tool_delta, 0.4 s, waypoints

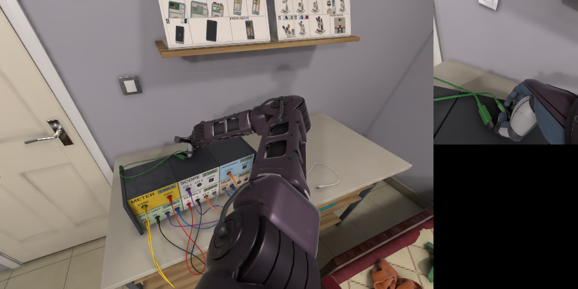R -121 497 550, -32 95 -4, -11 0 99, 6, tips 15 25 90, 15 51 92, 5 37 62, -8 34 56, -18 33 50. Base. Head -66 39. Camera 1501, 0 63 78, 100 0 0

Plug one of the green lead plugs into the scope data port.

R500500500500500500494t501504499i501496498m500500496r500500498l501500498 B500500500
